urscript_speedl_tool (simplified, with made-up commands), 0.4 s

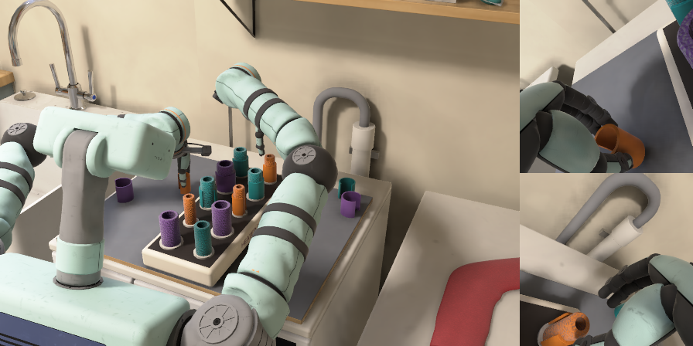R 24 601 1143, -1 100 2, 81 0 58, 44, tips 13 10 105, 17 67 106, 3 66 105. L -181 682 1146, 0 100 1, 3 1 -100, 24, tips 13 -21 104, 17 -57 105, 3 -57 105. Base. Camera 1591, 0 50 86, 100 1 0

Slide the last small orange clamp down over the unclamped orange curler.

right: speedl(in_tool([-0.106, 0.145, -0.042, -0.01, -0.02, 0.58]), a=5)
right: rq_move(101)
right: set_thumb([0.000, 0.003, 0.000])
right: set_index([0.000, 0.000, 0.000])
right: set_middle([0.000, 0.000, 0.000])
left: speedl(in_tool([0.017, 0.087, -0.172, 0.00, 0.01, 0.33]), a=5)
left: rq_move(222)
left: set_thumb([-0.002, 0.032, 0.012])
left: set_index([0.000, -0.020, 0.008])
left: set_middle([0.000, -0.013, 0.005])
set_base([0.000, 0.000, 0.000])
